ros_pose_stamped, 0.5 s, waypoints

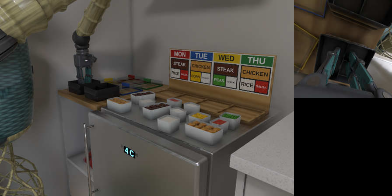R 490 291 51, 1 1 -100, -98 -20 -1, 28. Base. Camera 76 -925 315, 53 80 -27, 83 -56 -1
pose: {position: {x: 0.4903, y: 0.2910, z: 0.0511}, orientation: {x: -0.774, y: 0.633, z: -0.002, w: 0.005}}
gripper: {position: 0.0281}
base: {forward: 0.0000, left: 0.0000, turn_left: 0.000}

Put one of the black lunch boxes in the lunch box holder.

pose: {position: {x: 0.4900, y: 0.2911, z: 0.0516}, orientation: {x: -0.774, y: 0.633, z: -0.002, w: 0.005}}
gripper: {position: 0.0001}
base: {forward: 0.0001, left: 0.0000, turn_left: 0.000}
